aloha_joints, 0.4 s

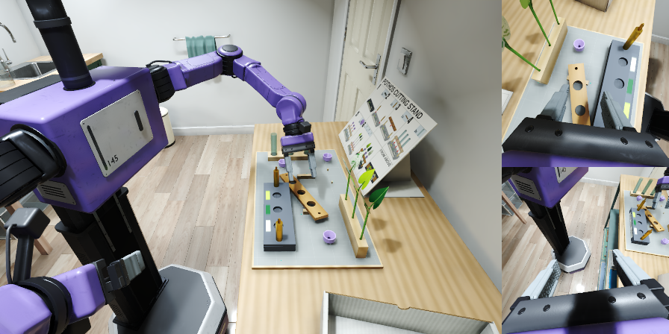R joints 120 93 71 109 96 130 -146, 345 -328 1107, -31 69 -66, 83 54 17, 94. L joints 99 63 67 104 97 49 -52, 551 197 940, 29 -53 -80, -92 -38 -8, 58. Torso joints 763. Base. Camera 642 -479 1449, -29 77 -57, 95 31 -6
[1.733, 1.100, 1.178, 1.818, 1.687, 0.850, -0.908, 0.62, 2.101, 1.617, 1.241, 1.900, 1.672, 2.263, -2.551, 1.00, 0.763, 0.000, 0.000, 0.000]

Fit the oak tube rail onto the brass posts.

[1.656, 1.136, 1.131, 1.834, 1.620, 0.641, -0.575, 0.62, 2.101, 1.617, 1.241, 1.901, 1.671, 2.264, -2.551, 1.00, 0.763, 0.000, 0.000, 0.000]
